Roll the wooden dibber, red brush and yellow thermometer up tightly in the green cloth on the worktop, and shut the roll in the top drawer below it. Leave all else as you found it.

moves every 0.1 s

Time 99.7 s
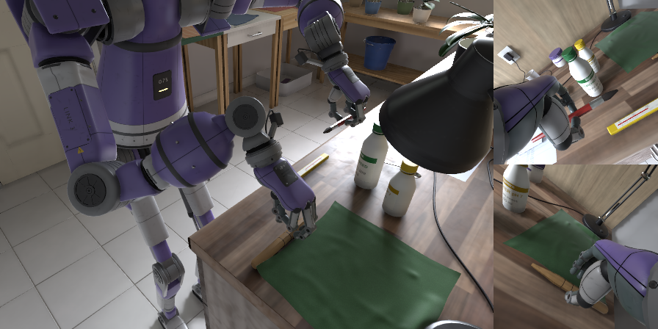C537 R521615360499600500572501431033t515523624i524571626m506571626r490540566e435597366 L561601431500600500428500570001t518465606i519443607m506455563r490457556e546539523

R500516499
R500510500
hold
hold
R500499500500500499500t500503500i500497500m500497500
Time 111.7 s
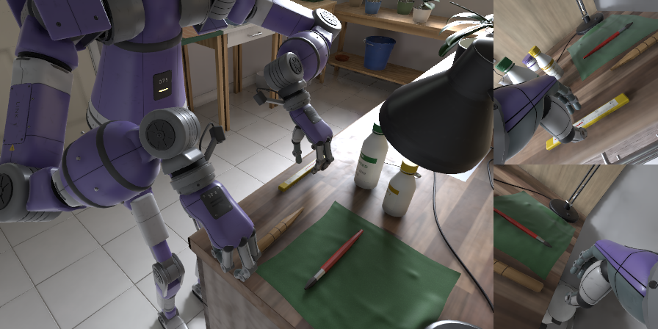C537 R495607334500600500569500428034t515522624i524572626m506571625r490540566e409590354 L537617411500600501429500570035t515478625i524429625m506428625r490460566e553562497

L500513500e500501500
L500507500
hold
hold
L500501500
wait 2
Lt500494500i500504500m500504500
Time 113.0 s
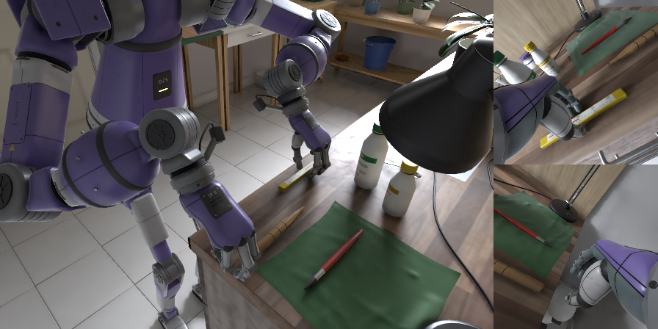C537 R494607334500600500569500428034t515522624i524572626m506571625r490540566e409590354 L537620411500600501429499570021t515472624i524435625m506435625r490460566e552563497

Lt500496500i500504500m500504500
Lt500497500i500505500m500504500
Lt500501500i500505500m500502500
Lt500499500i500501500m500501500
Lt500490497i499503498m500504498r500500499
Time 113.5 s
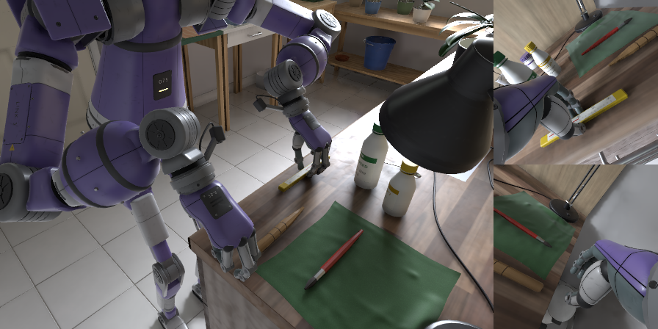C537 R495607334500600500569500428034t515522624i524572626m506571625r490540566e409590354 L537620411500600500429500570016t515470625i524439626m506438625r490460566e552563497

Lt501481494i499507497m500507496r500500497
Lt502478492i498510496m500510495
Lr500500497
Lm499509496r500500497
Li499509497
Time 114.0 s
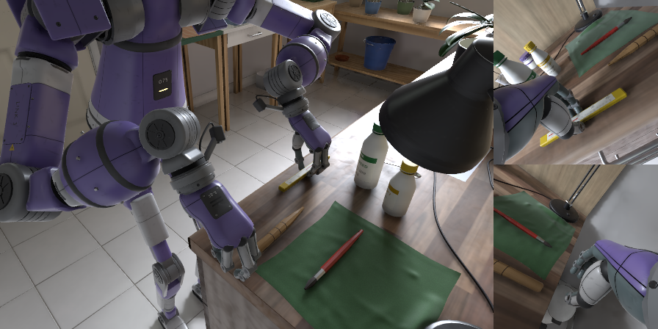C537 R494607334500600500569500428034t515522624i524572626m506571626r490540566e409590354 L537620411500600500429500570013t515467624i523439625m506439625r490460561e552563497

Lr500500497
hold
Lt502481493r500499497
L500495498
L499484496
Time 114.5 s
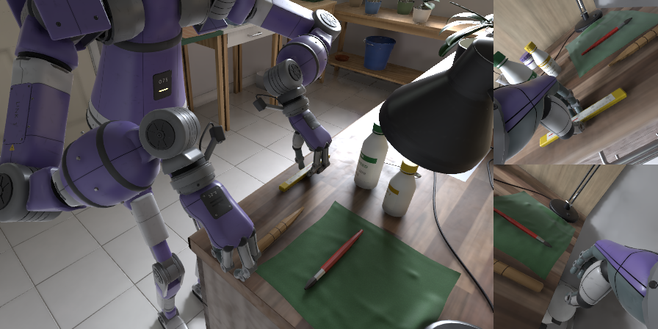C537 R495607334500600500569500428034t515522624i524572626m506571625r490540566e409590354 L537619411500600500429500570013t515467624i524439625m506439625r490459557e553563496

L496477486r500499499
L492477472
L489481464
L489484465r500499499
L493490482
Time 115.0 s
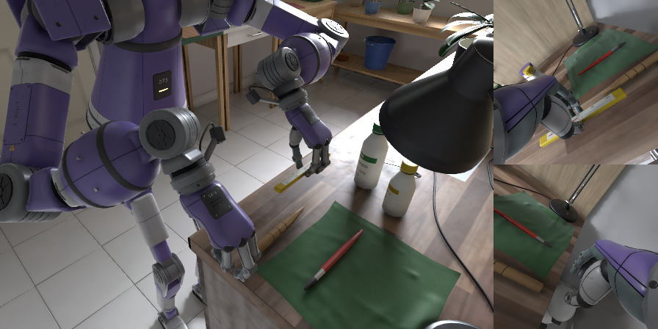C537 R494607334500600500569500428034t515522624i524572626m506571625r490540566e409590354 L533609397500600501429500570013t515467624i524439625m506439625r490457556e554565481

L501496506
L507501524e502490528
L510504530
L511503515
L512502490500501501500
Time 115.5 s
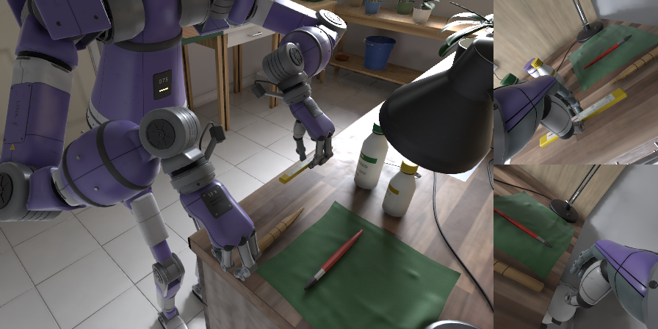C537 R495607334500600500569500428034t515522624i524572626m506571625r490540566e409590354 L537609405500600500429500570013t515467624i524439625m506439625r490457556e555561490

L512500466
L510500452
L509499446e500505451
L508498445500501499500e498502450
L508497444e495501451
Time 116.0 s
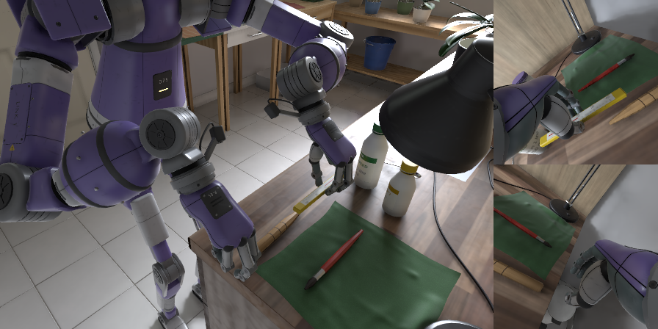C537 R495607334500600500569500428034t515522624i524572626m506571626r490540566e409590354 L542609379499600501430499571013t515467624i524439625m506439625r490457556e555563469

L508498444e491500452
L508498445499501500500e489498454
L507498445e486496454
L508499445e484495454
L508499447
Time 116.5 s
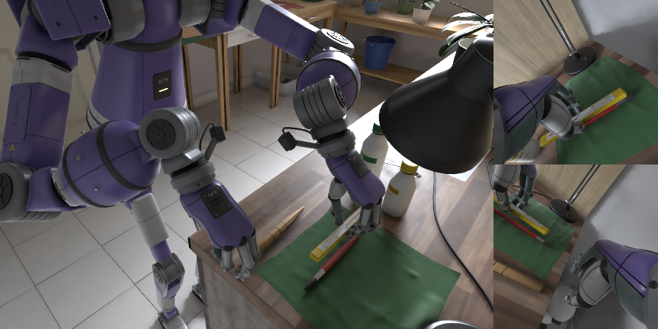C537 R495607334500600500569500428034t515522624i524572626m506571625r490540566e409590354 L546608350499600501430498572013t515467624i524439625m506439625r490457556e548562444

L508506456499501499500
L509513470
L508516484
hold
L501503499
